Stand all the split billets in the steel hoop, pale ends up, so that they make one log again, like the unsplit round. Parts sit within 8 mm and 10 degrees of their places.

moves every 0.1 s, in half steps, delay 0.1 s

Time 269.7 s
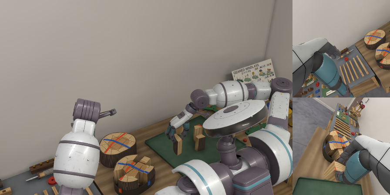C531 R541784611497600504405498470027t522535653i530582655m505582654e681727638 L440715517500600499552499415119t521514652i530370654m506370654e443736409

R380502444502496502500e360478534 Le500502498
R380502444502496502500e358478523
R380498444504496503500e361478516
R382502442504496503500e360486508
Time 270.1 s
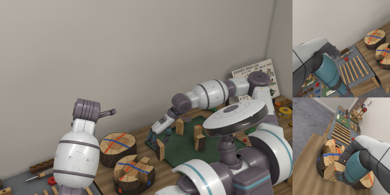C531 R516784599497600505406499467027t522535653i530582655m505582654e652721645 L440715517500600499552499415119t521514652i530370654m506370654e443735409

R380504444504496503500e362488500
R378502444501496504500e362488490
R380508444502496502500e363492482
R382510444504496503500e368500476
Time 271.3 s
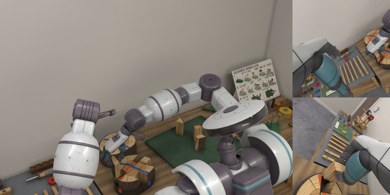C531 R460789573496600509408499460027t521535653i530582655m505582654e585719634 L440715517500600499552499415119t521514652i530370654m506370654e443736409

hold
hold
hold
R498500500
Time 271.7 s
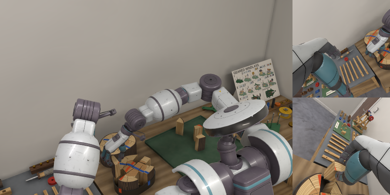C531 R461789573495599509408499460027t521535653i530582655m505582654e585719634 L440715517500600499552499415119t521514652i530370654m506370654e444735409

hold
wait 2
R502508500499500504500
R504516499497500506500
R504516499
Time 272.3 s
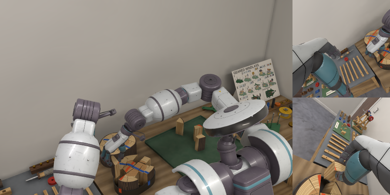C531 R460790573494599509408498460027t521535653i530582655m505582654e585719634 L440715517500600499552499415119t521514652i530370654m506370654e444735409

R500510500
hold
hold
R500498498
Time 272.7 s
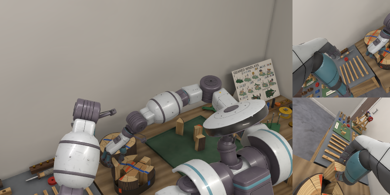C531 R461792573493599508408496460027t521535653i530582655m505582654e586722635 L440715517500600499552499415119t521514652i530370654m506370654e444735409

R503498496
hold
R502500500
R499502506494502499500
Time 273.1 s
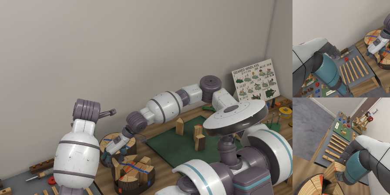C531 R461792572493599508408496460027t521535653i530582655m505582654e586722635 L440715517500600499552499415119t521514652i530370654m506370654e444735409

R496504511491500496500
R495504515487500496500
R496504513487500496500
R498506510
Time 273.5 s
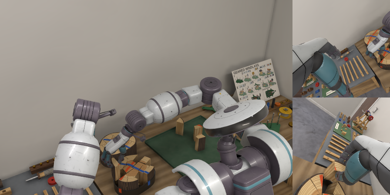C531 R460793574495600502408496461027t521535653i530582655m505582654e587725636 L440715517500600499552499415119t521514652i530370654m506370654e444735409

R499506504
hold
hold
hold
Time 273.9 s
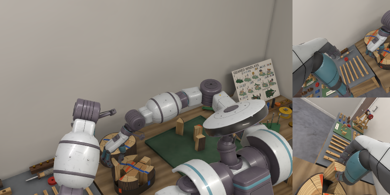C531 R460794575496600498408495461027t521535653i530582655m505582654e587728637 L440715517500600499552499415119t521514652i530370654m506370654e444735409

hold
hold
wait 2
R502500498
hold
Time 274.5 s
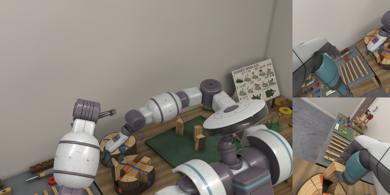C531 R460794575496600498408495461027t521535653i530582655m505582654e587728637 L440715517500600499552499415119t521514652i530370654m506370654e444735409

hold
hold
R509518506e506504503
R517538509500498500500e515516509
R516546511e513522508
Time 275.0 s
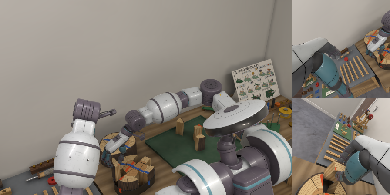C531 R461795575496600498408496461027t521535653i530582655m505582654e588728637 L440715517500600499552499415119t521514652i530370654m506370654e444735409

R511540508e507522505
R504530503e502516502
R502526500e502516502
R500526500e496510499
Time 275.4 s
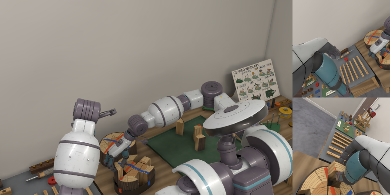C531 R464804577496600498408495460027t521535653i530582655m505582654e590732638 L440715517500600499552499415119t521514652i530370654m506370654e444735409

R500530500
R496540497
R495548495500498500500
R495544495
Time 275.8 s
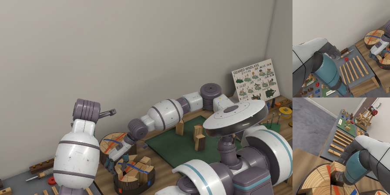C531 R463810576496600498408496460027t521535653i530582655m505582654e589736638 L440715517500600499552499415119t521514652i530370654m506370654e444735409

R498530498
R500516500
R500506500
hold
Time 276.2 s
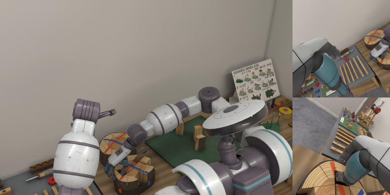C531 R463817576496600498409496459027t521535653i530582655m505582654e587740638 L440715517500600499552499415119t521514652i530370654m506370654e444735409

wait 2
Rt501508498i500494498m500497499
Rt501500500i500499500m500499500
Rt500499500i500501500m500501500
hold
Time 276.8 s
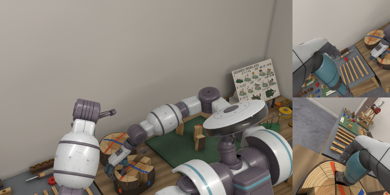C531 R463817576496600498409496459028t521534653i530582655m505582654e587741638 L440715517500600499552499415119t521514652i530370654m506370654e444735409

Rt500499500i500501500m500502500
R500502500i500501500
Rt500495500i500505500m500505500
Rt500493500i500507500m500505500
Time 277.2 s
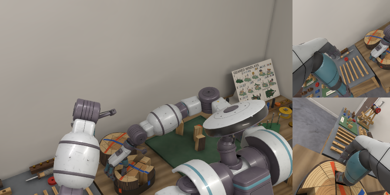C531 R463818576496600498409496459032t521532653i530584655m505584654e587741638 L440715517500600499552499415119t521514652i530370654m506370654e444735409

Rt500495500i500505500
Rt501498500m501502500
hold
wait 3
R500482500e502484500
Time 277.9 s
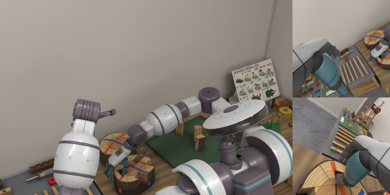C531 R463818576496600498409496459043t521526653i530590655m506589654e587741638 L440715517500600499552499415119t521514652i530370654m506370654e444735409

R500450500e504468501
R512422510500492500500e519462505
R534414528500478500500e544478516
R560430553500468500500e567502524
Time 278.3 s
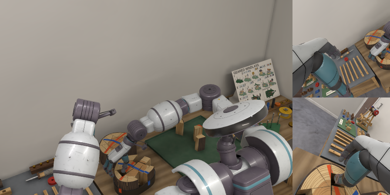C531 R463809576496600498410496458043t521526653i530590655m506589654e589736638 L440716517500600499552499415119t521514652i530370654m506370654e443736409

R582466576500464498500e584526529
R594490588500464498500e594542529
R600502591500462498500e593546525
R598502591500462498500e588540518
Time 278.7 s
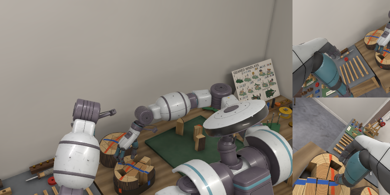C531 R478799590496600498422496437043t521527653i530590655m506589654e605739644 L440715517500600499552499415119t521514652i530370654m506370654e444735408

R598500589500462498500e579532512
R598502587501464496500e574526509
R600504589503464496500e568520506
R598502591503462496500e562512503
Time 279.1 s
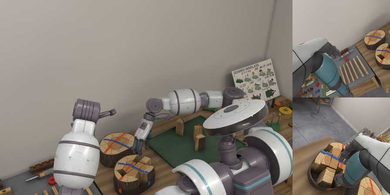C531 R499799608496600498441496419043t521527653i530590655m506589654e623746647 L440716517500600499552499415119t521514652i530370654m506370654e444735409

R598502591501462496500e555508502
R598504589501464496500e549506501
R598504589501464496500e547502500
R598500589501462496500e541496499
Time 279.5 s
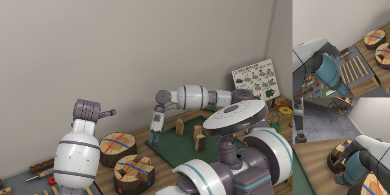C531 R519800626497600498465497407043t521527653i530590655m506589654e636749648 L440716517500600499552499415119t521514652i530370654m506370654e444735409

R600504589501462496500e537498498
R598502591503464496500e537494496
R600502589503464496500e531494497
R600502589501462496500e527494497
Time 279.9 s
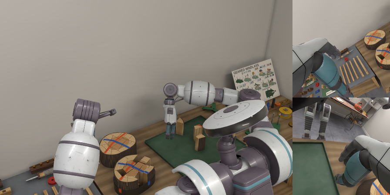C531 R539799644498600498490498401043t521527653i530590655m506589654e645748647 L440715517500600499552499415119t521514652i530370654m506370654e443736409

R598506589501462496500e523494498
R598508589503464496500e523484498
R598510589503464496500e523456498
R594506586503464496500e517428497
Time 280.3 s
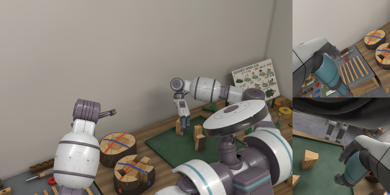C531 R560800662499600497517498401043t521527653i530590655m506589654e651747647 L440716517500600499552499415119t521514652i530370654m506370654e444735409

R590510579501466494500e509426495
R576508566503472496500e505444497
R560510553503478496500e501454496
R540506538502486498500e498466498
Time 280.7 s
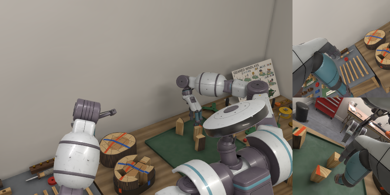C531 R578802678500600497539497408043t521527653i530590655m506589654e654734646 L440715517500600499552499415119t521514652i530370654m506370654e443736409

Re496480499
R506502503
hold
R502502500500498498500
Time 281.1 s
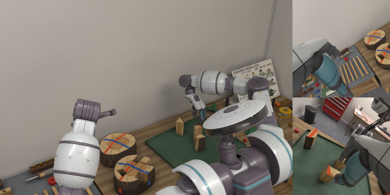C531 R583802683500600498544498410043t521527653i530590655m506589654e654730646 L440715517500600499552499415119t521514652i530370654m506370654e443736409

hold
hold
R504520503t500499500i500501500m500502500
R508542503
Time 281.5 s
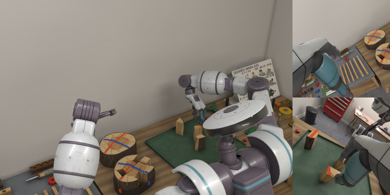C531 R583802683501600498545498411043t521527653i530590655m506589654e654730646 L440715517500600499552499415119t521514652i530370654m506370654e443736409

R509556504
R507552505e495520503
R504544503e496514501
R500530500
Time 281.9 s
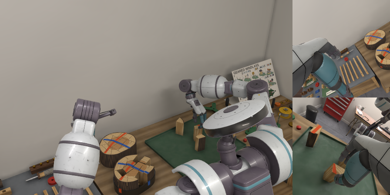C531 R585812684502600498545497411045t521526653i530590655m506591654e654734646 L440715517500600499552499415119t521514652i530370654m506370654e443736409

R500518498
hold
hold
Rt500502500i500497500m500499500
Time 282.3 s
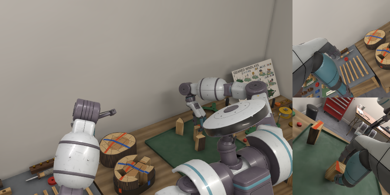C531 R585817684502600498545497411045t521526653i530590655m506591654e653736646 L440715517500600499552499415119t521514652i530370654m506370654e444735409

Rt500505500i500494500m500495500
hold
Rt500504500i500494500m500495500
Rt500504500i500494500m500495500
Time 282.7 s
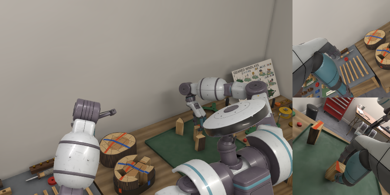C531 R585816684501600498545498411035t522530653i530585655m506587654e654736646 L440715517500600499552499415119t521514652i530370654m506370654e444735409

Ri500494500m500495500
Rt500504500i500494500m500495500
Rt500499500i500499499m500495500
Rt500503499i500496499m500499500
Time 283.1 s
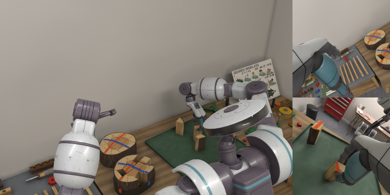C531 R585816684501600498545498411029t521532653i530580655m506582655e654736646 L440715517500600499552499415119t521514652i530370654m506370654e444735409

Rt501510498i500493498m500499499
Rt501518496i500489497m500498498
Rt502519495i500488496m500496498
R500494500i500487496m500494498
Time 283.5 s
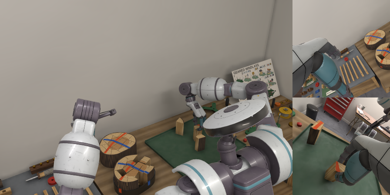C531 R585816684501600498545498411027t521533653i530579655m506581654e654736646 L440715517500600499552499415119t521514652i530370654m506370654e444735409

R500466500
R500432500e507470497
R500400500e507456495
R497384495e499436494
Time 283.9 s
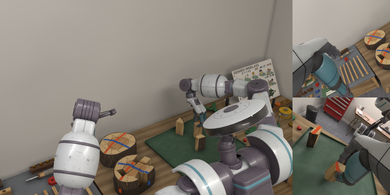C531 R585810684501600498545498411027t521533653i530579655m506581654e654733646 L440715517500600499552499415119t521514652i530370654m506370654e444735409

R481382482500508498500e494426491
R462400465499518496500e483438493
R433438443499526496500e476466500
R411474427499530496500e467482500 Le505496495
